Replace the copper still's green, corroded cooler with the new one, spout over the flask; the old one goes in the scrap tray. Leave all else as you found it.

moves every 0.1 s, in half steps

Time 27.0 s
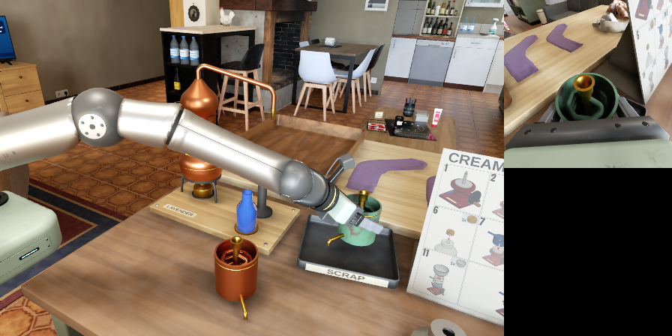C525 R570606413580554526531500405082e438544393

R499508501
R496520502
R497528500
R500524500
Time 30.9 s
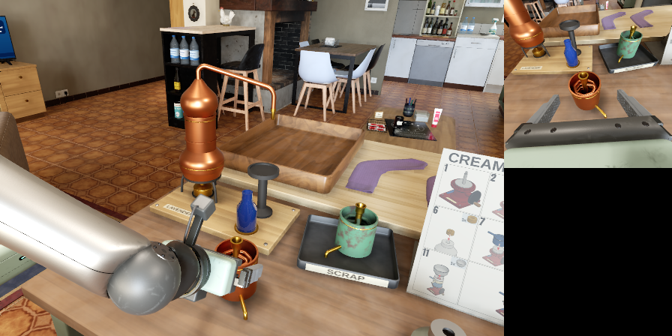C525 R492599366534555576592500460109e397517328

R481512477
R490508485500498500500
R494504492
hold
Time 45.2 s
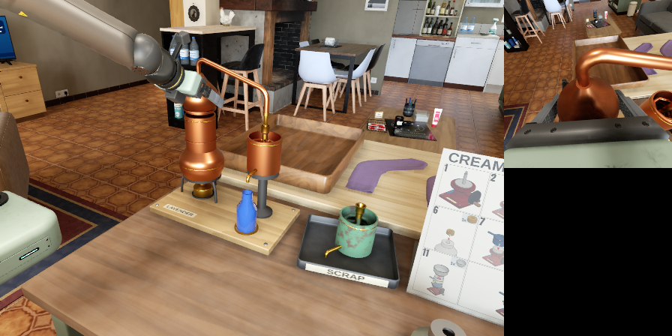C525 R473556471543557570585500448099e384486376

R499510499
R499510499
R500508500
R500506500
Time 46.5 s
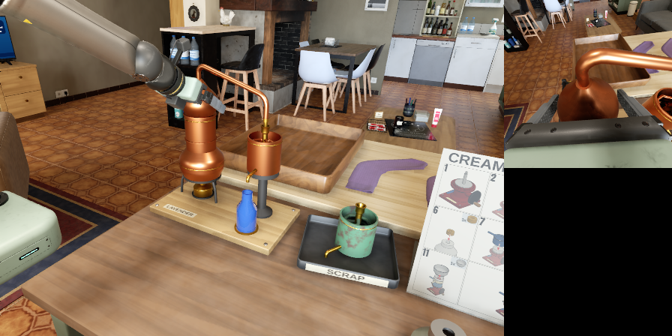C525 R473559471543557570585500448109e387487375

R497496494
R491490486
R482478472
R476466458
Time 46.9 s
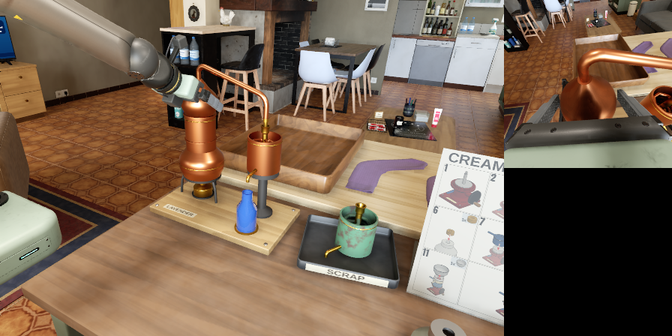C525 R471556467543557570585500448109e382485373

R469460451
R466458449e413472517
R466460449e400470560
R475468460e407476605
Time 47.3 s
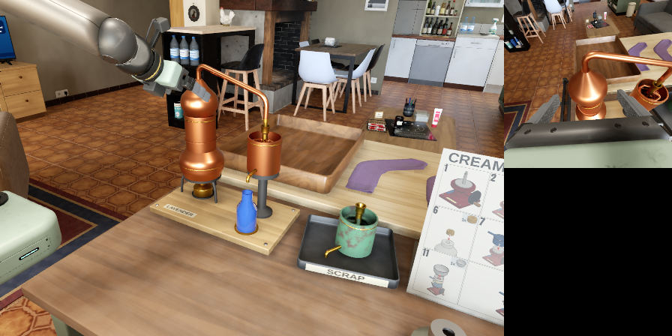C525 R465548457543557570585500447109e363479378

R481478471e422490638
R484478474e440502622
R484476476e460508578
R485478478
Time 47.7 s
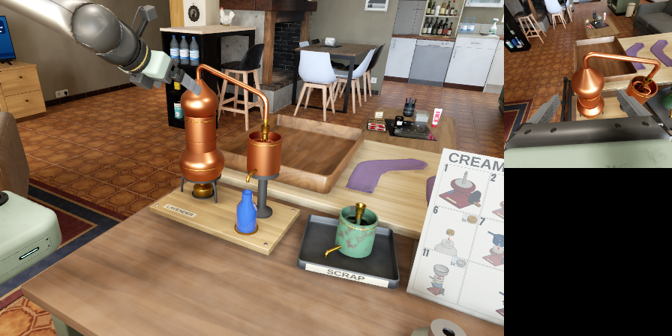C525 R460542450543557570585500447109e350479403

R490488488
hold
R503500497
hold
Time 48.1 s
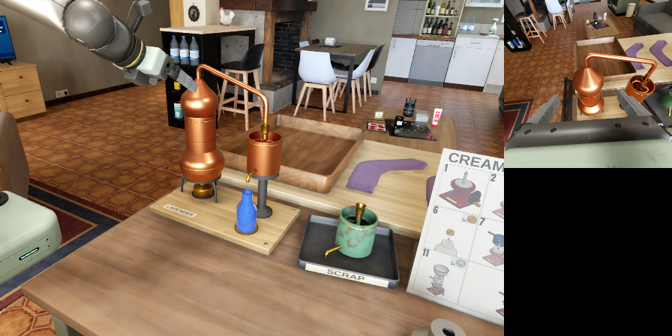C525 R459541448543557570585500448109e347479406

R500500500
hold
hold
hold
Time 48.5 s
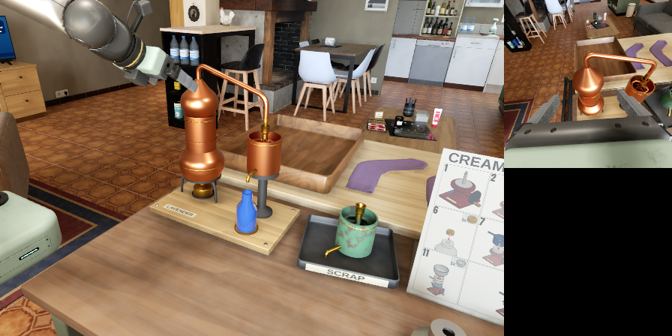C525 R459541448543557570585500448109e347479406

hold
hold
hold
hold
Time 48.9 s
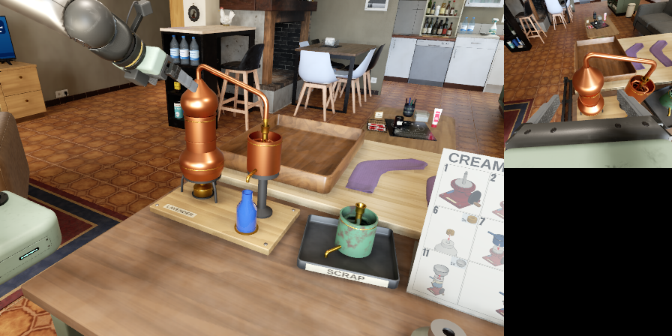C525 R459541448543557570585500448109e347479406

done
